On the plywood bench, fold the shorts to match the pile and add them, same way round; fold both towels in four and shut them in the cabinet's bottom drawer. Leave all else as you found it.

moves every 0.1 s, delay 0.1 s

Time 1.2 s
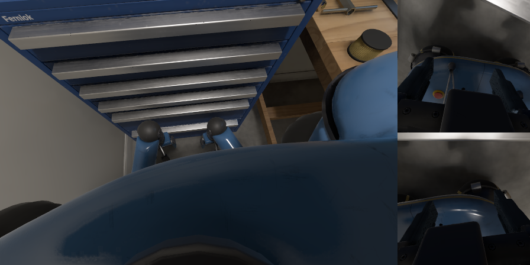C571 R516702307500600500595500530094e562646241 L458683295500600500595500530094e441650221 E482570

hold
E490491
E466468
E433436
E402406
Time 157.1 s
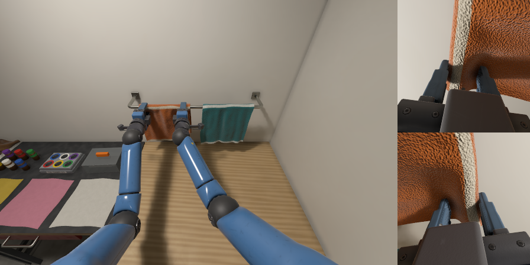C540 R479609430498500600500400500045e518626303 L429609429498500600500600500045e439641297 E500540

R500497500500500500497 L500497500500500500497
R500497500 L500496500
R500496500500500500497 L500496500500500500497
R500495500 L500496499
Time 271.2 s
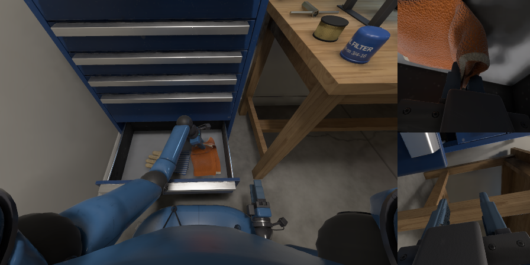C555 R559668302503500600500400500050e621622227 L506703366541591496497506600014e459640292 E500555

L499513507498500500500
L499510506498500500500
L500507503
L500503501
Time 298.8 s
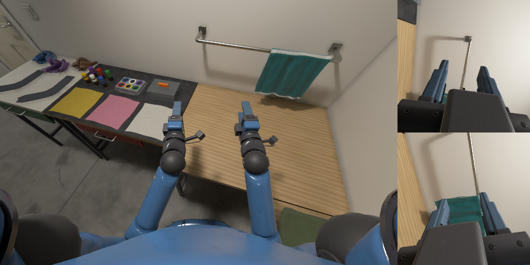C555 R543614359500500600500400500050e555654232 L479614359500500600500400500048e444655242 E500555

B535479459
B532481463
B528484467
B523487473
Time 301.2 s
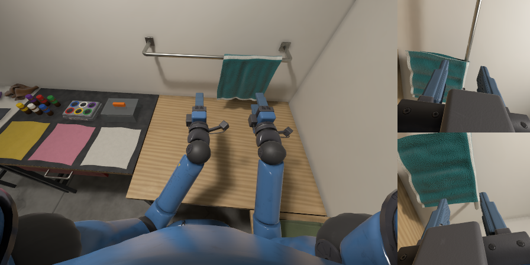C555 R557609366502500600500400500050e553655242 L502608367502500600500400500048e457653258 E500555

R522492519 L531493521500501500500
R520493520500501500500 L528494522500502500500
R519494521500501500500 L526494523
R518495522500501500500 L523494524500502500500
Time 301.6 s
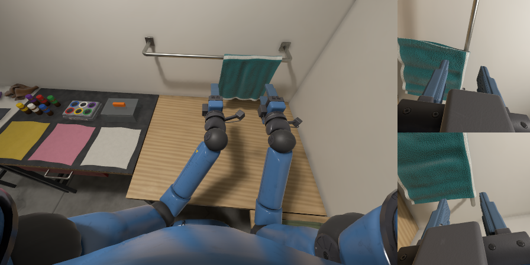C555 R567605374504500600500400500050e554654253 L516605376503500600500400500048e468649268 E500555

R518495523500502500500 L520495525
R517495526 L518496528499501500500
R516496529500501500500 L518496531500502500500
R515497532500502500500 L516496534500502500500
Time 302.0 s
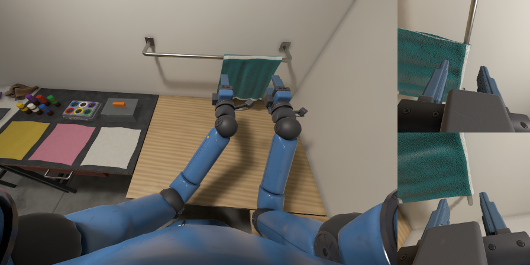C555 R575603385505500600500400500050e558652265 L525603388505500600500400500048e476643278 E500555

R514497533 L514497536
R513497532500501500500 L513497534500502500500
R511497529500501500500 L510498531
R508498522 L506499524
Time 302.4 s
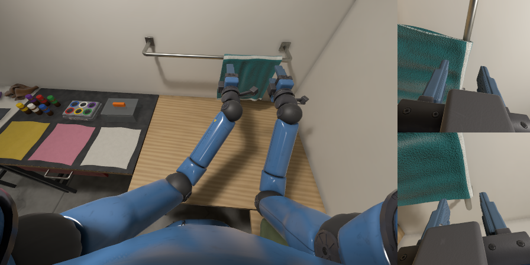C555 R582602400507500600500400500050e561648278 L532602403507500600500400500048e482634288 E500555

R505499515500501500500 L503499516
R502499507 L501499507
hold
hold
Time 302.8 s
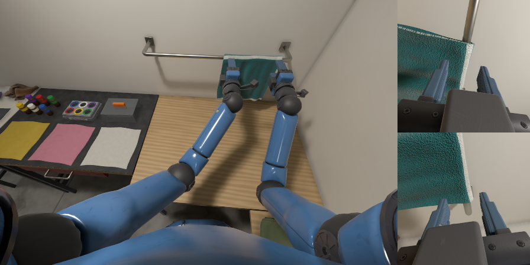C555 R584601407508500600500400500050e563645284 L534601411508500600500400500048e484630294 E500555

hold
hold
hold
R500499500498500500500 L500499501499500500500
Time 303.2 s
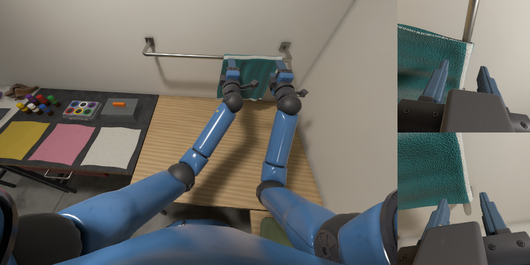C555 R584601407508500600500400500050e563645284 L534601411508500600500400500048e484630294 E500555

R500497501496500500500
R500495503493500501500 L500498501498500500500
R501495504491500501500 L500498503497500500500
R501495505490500501500 L501497505497500500500
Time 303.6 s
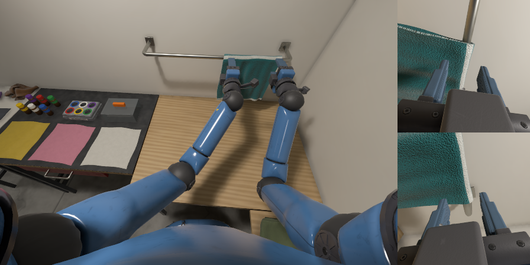C555 R584600408508508599501400508050e564643287 L534601412508503600500400503048e484629294 E500555

R501496506488500501500 L501498505496501500500
R501497507487500501500 L501499506496500501500
R500498507488500501500 L500499507497500501500
R500500507489500501500 L501499507497500500500
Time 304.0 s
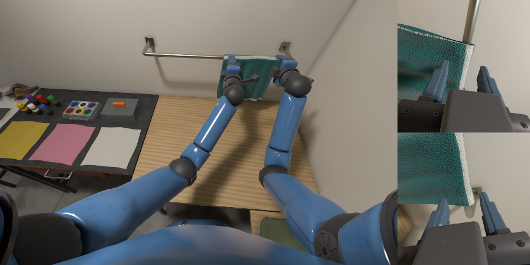C555 R585599411508526596502403526050e566638296 L535600415508508599501400508048e485626297 E500555

R501501508490500501500 L500500507496500500500
R501502509492500500500 L500500509
R500503510494500500500 L501500511498500500500
R500504511495500501500 L501501512
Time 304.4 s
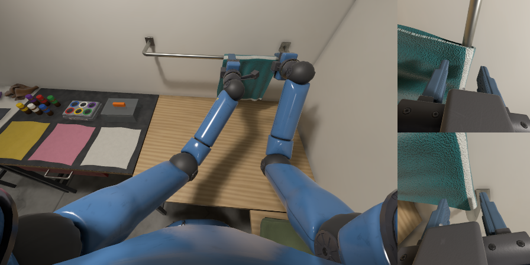C555 R585600415508539592503408539050e567631303 L535601419508512599501401512048e486623300 E500555

R501504512496500501500 L501501512499500500500
R501504511497500500500 L501502512
R501504510499500500497 L501500511
R501504509 L500501510
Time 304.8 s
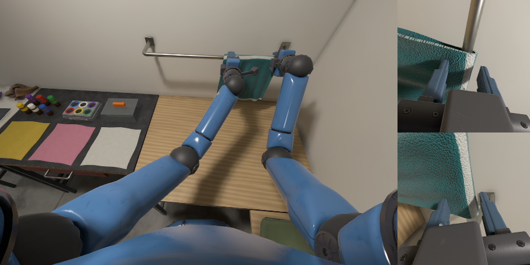C555 R585601420508544590504410544050e567627308 L536601424508514599501401514048e487618304 E500555

R500503508 L500500509
R500503506 L501501507
R500502504 L501501504
R500501502 L500500502
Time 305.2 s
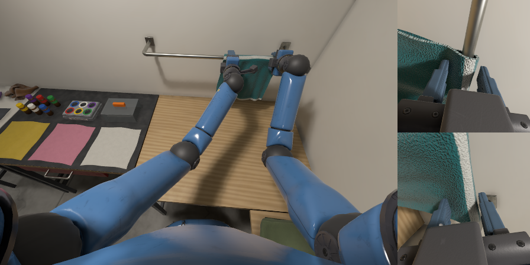C555 R586603424507544590504410544047e567626309 L536602428508514599501401514048e488615306 E500555

hold
hold
hold
hold
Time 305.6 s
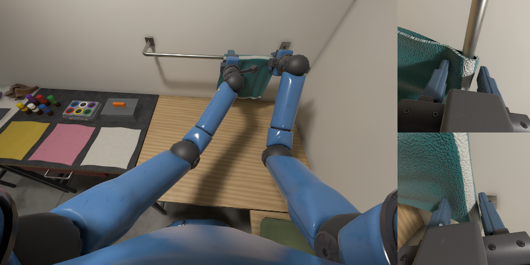C555 R586603424507544590504410543047e567626309 L536602428508514599501401514048e488615307 E500555

hold
hold
hold
hold
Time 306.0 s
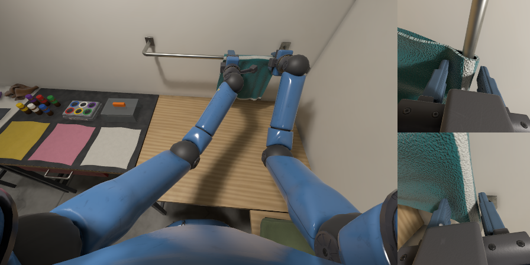C555 R586603424507544590504410543047e567626309 L536602428508514599501401514048e488615306 E500555

hold
hold
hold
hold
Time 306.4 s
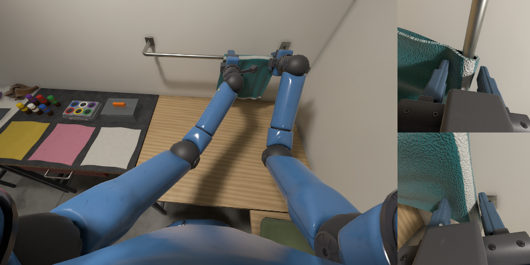C555 R586603424507544590504410543047e567626309 L536602428508514599501401514048e488615307 E500555

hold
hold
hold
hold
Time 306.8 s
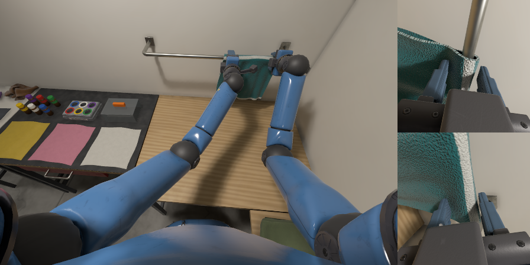C555 R586603424507544590504410543047e567626309 L536602428508514599501401514048e488615307 E500555

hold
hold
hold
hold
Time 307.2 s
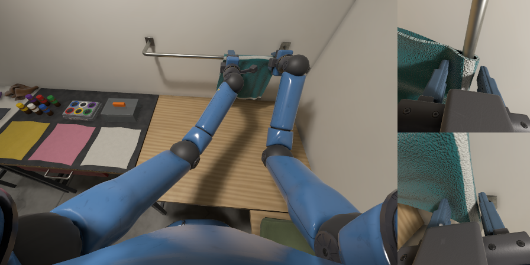C555 R586603424507544590504410543047e567626309 L536602428508514599501401514048e488615307 E500555

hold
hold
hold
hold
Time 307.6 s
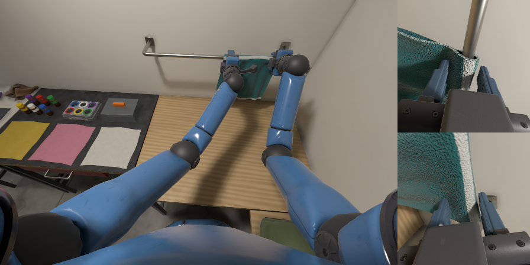C555 R586603424507544590504410543047e567626309 L536602428508514599501401514048e488615307 E500555

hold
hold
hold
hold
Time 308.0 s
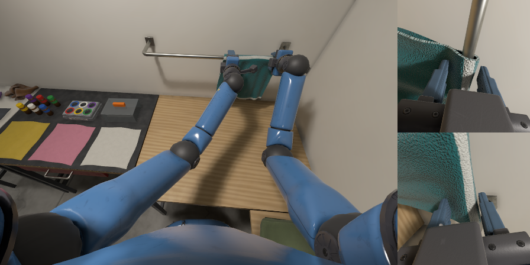C555 R586603424507544590504410543047e567626309 L536602428508514599501401514048e488615307 E500555

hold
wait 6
R500499501500500500497 L500499501500500500497
R500499502 L500499502
R500499502 L500499502
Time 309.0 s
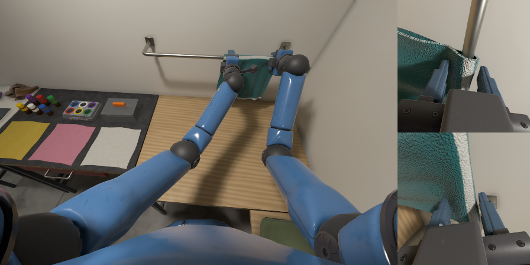C555 R586603424507544590504410544047e567626309 L536602429508514599501401514048e488614307 E500555

R500499503 L500500502
R500499503 L500500503
R500499502
L500499501
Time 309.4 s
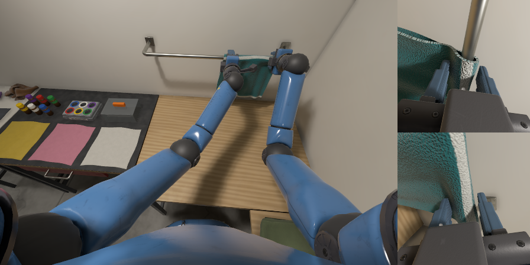C555 R586603426507544590504410544044e567625310 L536602430508514599501401514045e488613307 E500555

hold
R500499500
R500499500500500500497 L500500500500500500497
hold
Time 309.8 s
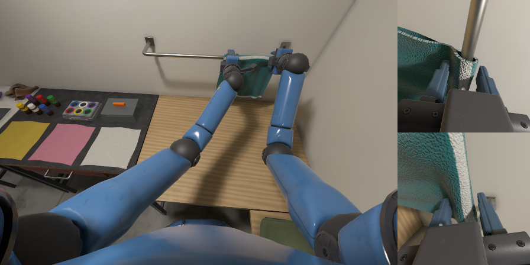C555 R586603426507544590504410544044e567624310 L536602430508514599501401514045e488613308 E500555

hold
L500499499500500500497
R500499500500500500497 L500499499500500500497
L500500500500500500497
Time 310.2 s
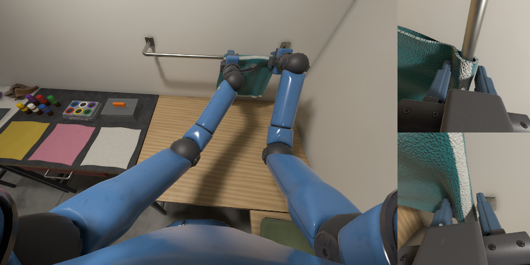C555 R586603426507544590504410544039e568624310 L536602430508514599501401514039e488613308 E500555

R500500499500500500497 L500500500500500500497
R500500499 L500499500500500500497
R500499499500500500497 L500499499500500500497
R500499500 L500499499500500500497
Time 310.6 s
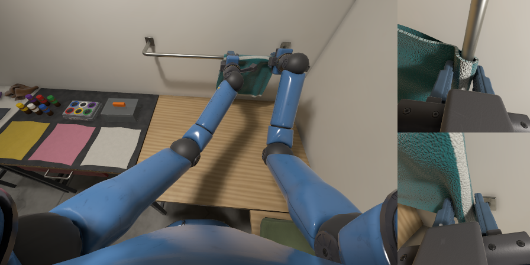C555 R586603426507544590504410544033e568624310 L536602430508514599501401514034e488613308 E500555

R500499500500500500497 L500500500500500500497
L500499500500500500497
R500500499500500500497
L500499499500500500497
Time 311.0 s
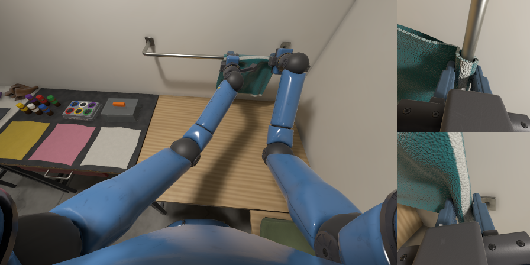C555 R586603426507544590504410544027e568624310 L536602430508514599501401514029e488613308 E500555

R500500500500500499497
L500499500500500500497
R500500499500500500497
L500499500501500500497
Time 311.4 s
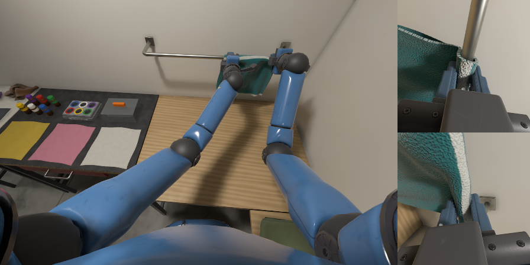C555 R586603426508544590503410544024e568624310 L536602430508514599501401514025e488613308 E500555

R500500500500500500497
L500499500500500500497
hold
hold
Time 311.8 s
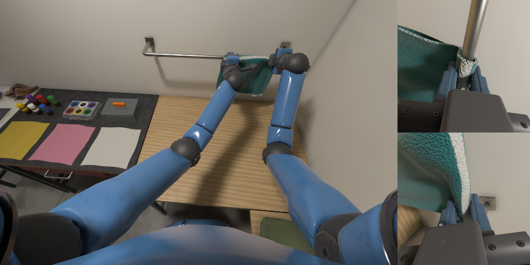C555 R586603426508544590503410544024e568624310 L536602430508514599501401514024e488613308 E500555

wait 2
R500499499 L500499499
R499499498 L499499498
R499498497 L499499496
R499498495 L499498495
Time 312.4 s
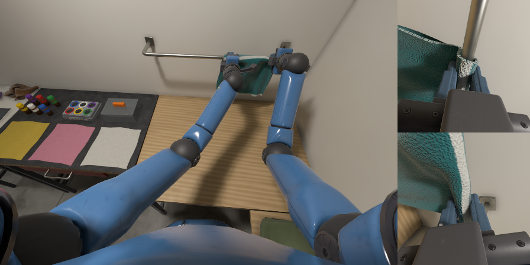C555 R586603425508544590504410544024e567624310 L536602430508514599501401514024e488613307 E500555

R499497493500500500497 L499498493
R499496493 L499498492
R500496493 L500498492500500500497
R500496492 L500498492
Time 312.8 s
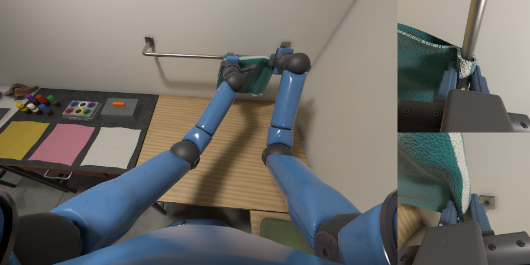C555 R586602424508544590504410544024e567625309 L536601428508514599501401514024e488615306 E500555

R500496492 L500498492
R499496492 L499498492500500500497
R499497493500500500497 L499499494500500500497
R500498495500500500497 L499499495500500500497
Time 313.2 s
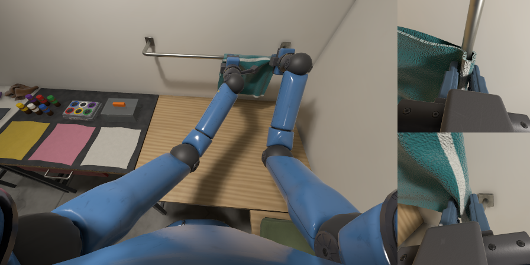C555 R585601421508544590504410544021e567626309 L536601425508514599501401514019e487617305 E500555

R500498496500500500497 L500500496500500500497
R499498496500500500497 L500500496500500500497
R499497496500500500497 L499499495
R500496495500500500497 L499498493500500500497
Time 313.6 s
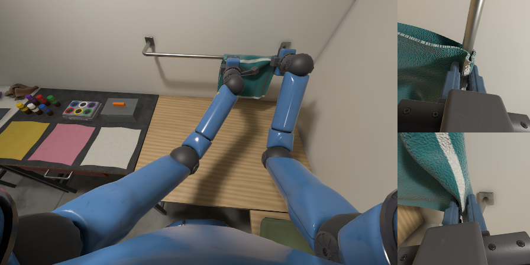C555 R585600419508544590504410544015e567627308 L535601423508514599501401514016e487618303 E500555

R500496494500500500497 L500498493
R499497494500500500497 L500499494500500500497
R499498496500500500497 L500499495
R500498497 L500499496501500500497
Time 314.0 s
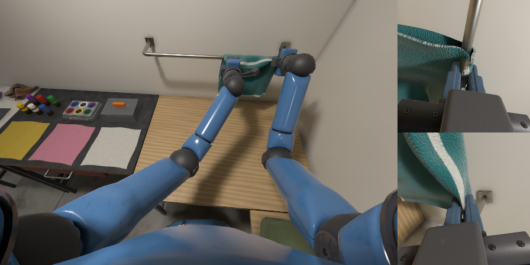C555 R585599417508544590504410544009e567627308 L535600421508514599501401514015e487620302 E500555

R500498497500500500497 L499499497
R500498497 L499499498500500500500
hold
L500499499
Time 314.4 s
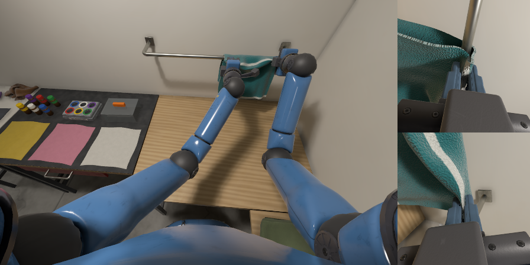C555 R585598416508544590504410544008e568627307 L535600420508514599501401514014e487621301 E500555

hold
hold
hold
hold
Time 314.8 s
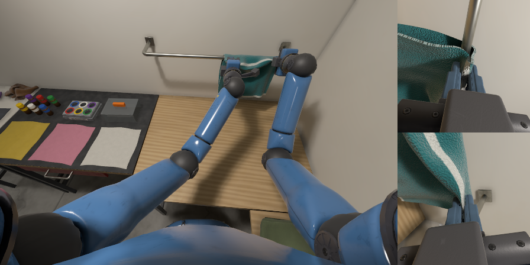C555 R585598416508544590504410544008e568628307 L535600419508514599501401514014e487621301 E500555

hold
hold
hold
hold
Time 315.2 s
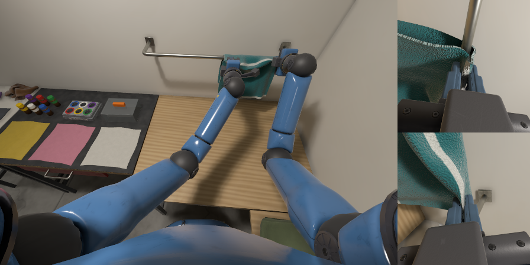C555 R585598416508544590504410544008e568627307 L535600419508514599501401514014e487621301 E500555

hold
hold
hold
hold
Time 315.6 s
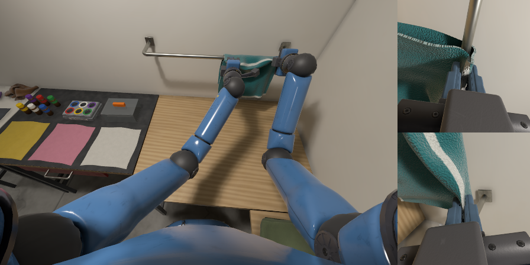C555 R585598416508544590504410544008e568627307 L535600419508514599501401514014e487621301 E500555

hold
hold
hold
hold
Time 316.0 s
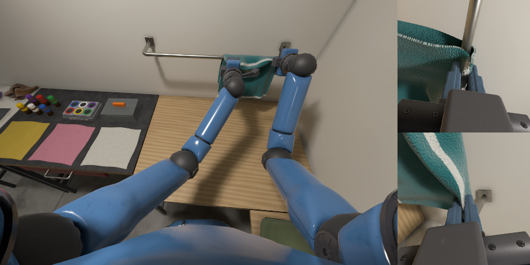C555 R585598416508544590504410544008e568627307 L535600419508514599501401514014e487621301 E500555

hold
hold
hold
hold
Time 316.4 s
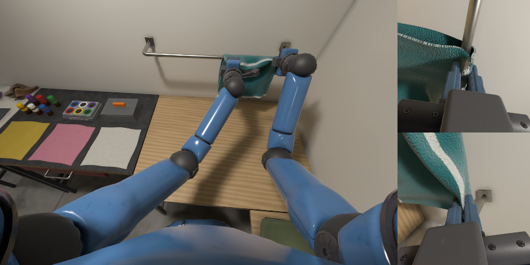C555 R585598416508544590504410544008e568627307 L535600419508514599501401514014e487621301 E500555

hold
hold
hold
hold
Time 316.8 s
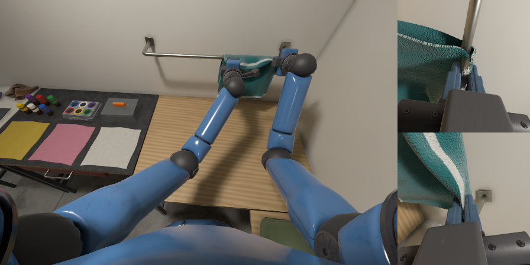C555 R585598416508544590504410544008e568627307 L535600419508514599501401514014e487621301 E500555

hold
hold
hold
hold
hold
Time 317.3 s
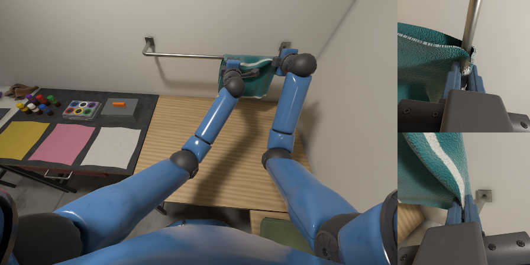C555 R585598416508544590504410544008e568627307 L535600419508514599501401514014e487621301 E500555

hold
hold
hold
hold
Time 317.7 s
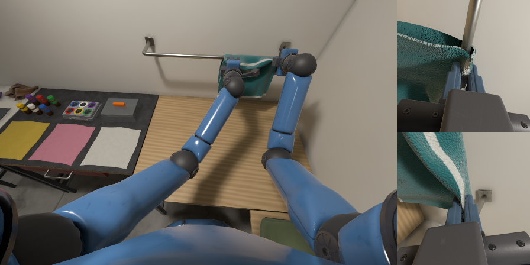C555 R585598416508544590504410544008e568627307 L535600419508514599501401514014e487621301 E500555

R499497497501500500500 L500497497500500500493
R499494494502500500500 L500493494499500500493
R499491489502500500500 L499489490498500500493
R499489486503500500500 L498486487498500500495
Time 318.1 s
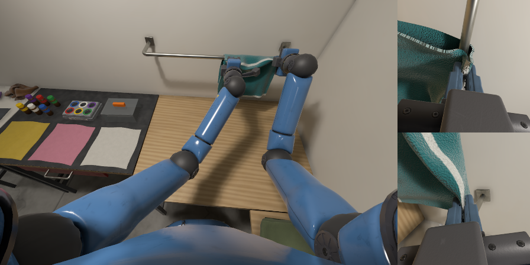C555 R585597414508542590504409542008e567628306 L535598418508515598501401515010e487621301 E500555

R498486483504500499500 L498484484497500500495
R498485482504500499500 L498483483496500500495
R498486481504500500500 L498483482497500501500
R498487481505500500500 L498485481497500501500
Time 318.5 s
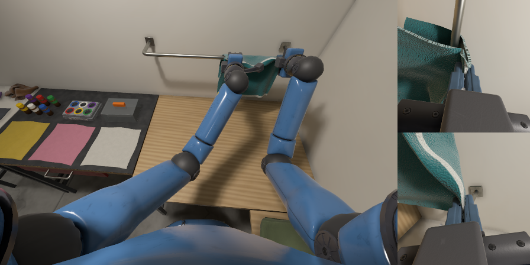C555 R584591407508537592503407537008e567631304 L534591411508520598502402520006e488622300 E500555

R498488481505500500500 L498487481496500500500
R498489480504500500500 L498488481496500500500
R498490480504500499500 L498490481497499500500
R497492480504500499500 L498492480497500500500
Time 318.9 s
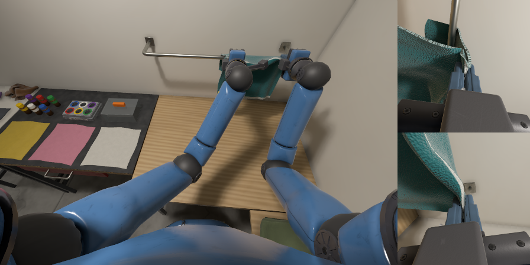C555 R583586398508531595503405531008e567634300 L533586402508525596502403525006e489622298 E500555

R497493478 L497494478497500500500
R497495476499499500500 L496495477497500500500
R496495473498500501500 L496495474497500501500
R495495471498500501500 L495496471497500501500
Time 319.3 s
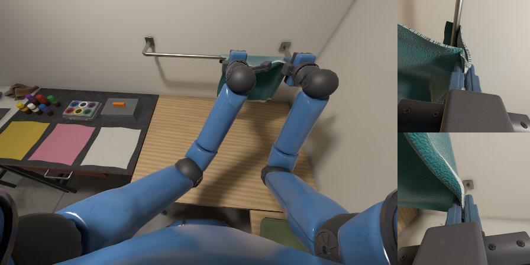C555 R582583388508530595502404530008e567637297 L532583392509529595502404529006e490624296 E500555

R494496471497500500500 L494496471497499500500
R493497472497500500500 L493496472497499500500
R493498475497500500500 L493497474497500500500
R494498478497500500500 L493498478497500500500
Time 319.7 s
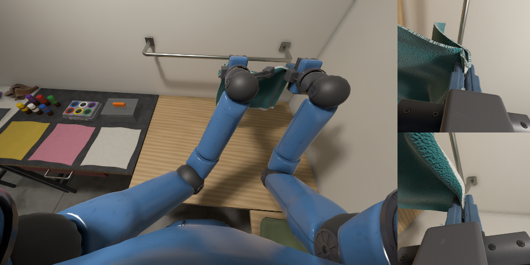C555 R579582375508533594503406533008e567638295 L529582380508533594503406533006e491626291 E500555

R493498483 L493499483497500500500
R493499489498500500500 L494500489497500501500
R493501495497501500500 L494501495497500501500
R492504500497501500500 L492503500498501500500
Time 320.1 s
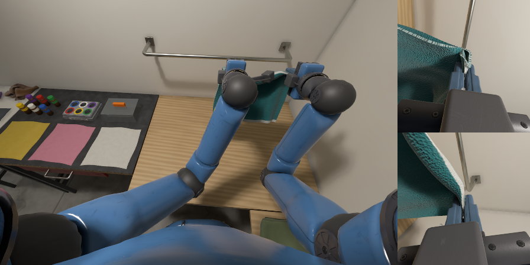C555 R576581369508537593503407537008e567638296 L527582373508537592504407537006e492628289 E500555

R490508502498501501500 L490508504498502500500
R489512503498502501500 L489513505498502500500
R488516503498502500500 L488516506498502500500
R486518504498502500500 L487518507498502500500
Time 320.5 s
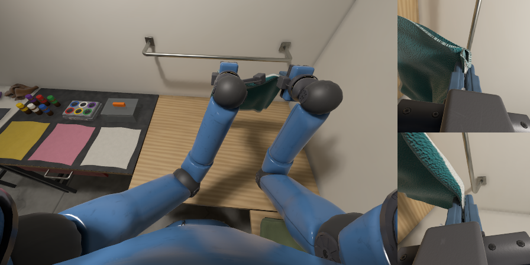C555 R572586370510540591505408540008e563639295 L522586374511540591505408540006e488630290 E500555

R485520505498502500500 L486520508498502500500
R485522505499502500500 L485522510498502500500
R485523505499503500500 L485522511498502501500
R485522506498503500500 L486522511498502501500
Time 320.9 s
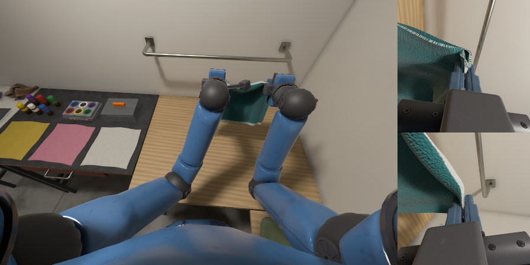C555 R565595372513542590506409542008e556643288 L516595379513542590506409542006e480635289 E500555

R486521506498502501500 L486522510498502500500
R486520506498502501500 L486520511498502500500
R487517507 L487517511498502500500
R488515507498501500500 L488515511498502500500
